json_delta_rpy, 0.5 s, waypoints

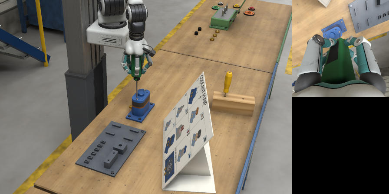R 294 -341 243, 0 0 -100, -100 -8 0, 39, tips 0 -30 146, 26 -8 146, 15 21 145, -15 21 145, -25 -8 146. Base. Camera 714 -1675 1020, -23 81 -55, 96 29 3

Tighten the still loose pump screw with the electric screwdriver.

{"arm": {"position": {"x": 3.0, "y": 0.6, "z": -6.6}, "rotation": {"roll": 0.7, "pitch": 0.8, "yaw": 0.0}, "grip": 0.15, "thumb": {"thumb_x": 0.0, "thumb_y": 27.2, "thumb_z": -15.9}, "index": {"index_x": -36.0, "index_y": 10.1, "index_z": -25.0}, "middle": {"middle_x": -12.0, "middle_y": -29.0, "middle_z": -18.0}, "ring": {"ring_x": 14.0, "ring_y": -29.0, "ring_z": -20.0}, "little": {"little_x": 35.0, "little_y": 8.5, "little_z": -23.0}}, "base": {"forward": 0.0, "left": -0.1, "turn_left": 0.0}}
